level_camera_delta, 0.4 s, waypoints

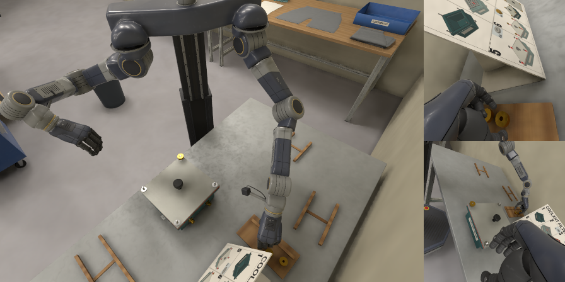R -469 595 498, -1 100 0, 100 1 -4, 40, tips 15 19 124, 21 74 126, 4 74 125, -13 75 122, -28 76 109. L 138 863 250, -1 100 0, 28 0 96, 24, tips 15 -19 124, 15 -74 125, 6 -44 74, -10 -41 66, -22 -39 59. Base. Camera 916, -4 76 65, 100 5 0

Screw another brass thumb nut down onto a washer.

R500500500500500500501t500500500i500499500m500500500r500500500l500500500 L502517493501497499499t500500500i500500500m500500500r500500499l501500500 B500500500
